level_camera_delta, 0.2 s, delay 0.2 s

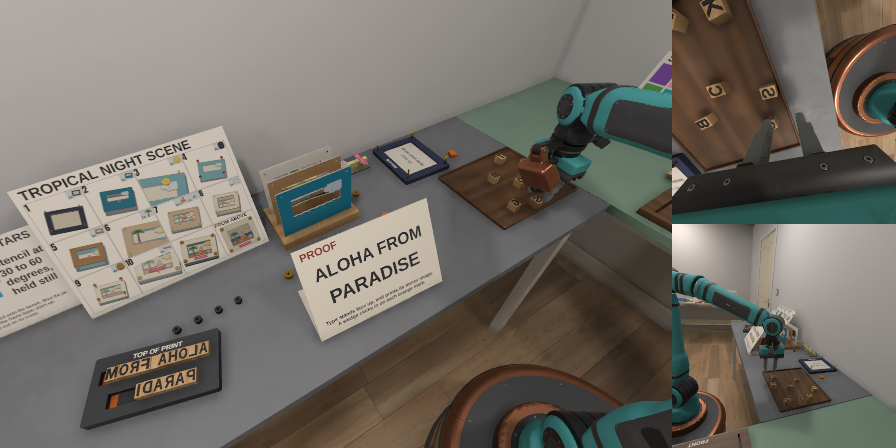R 479 553 603, -1 100 -1, 39 0 -92, 33. Base. Camera 632, -4 73 68, 100 6 0

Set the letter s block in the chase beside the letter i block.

R527531530501501499500 B500500500
